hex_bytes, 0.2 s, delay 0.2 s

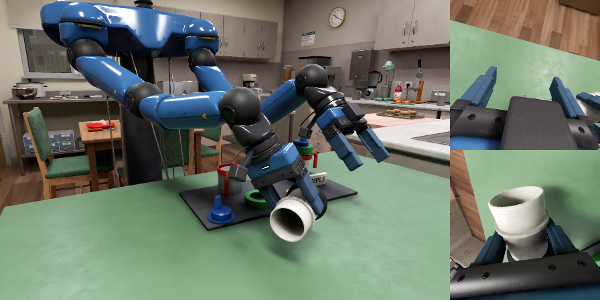R 143 239 471, 51 85 -13, -70 50 51, 65. L 297 156 538, 40 70 -59, -83 0 -56, 94. Camera 326, 0 25 97, 100 -1 0

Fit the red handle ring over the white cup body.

7D978173780080080064C8AB80075F800800800000
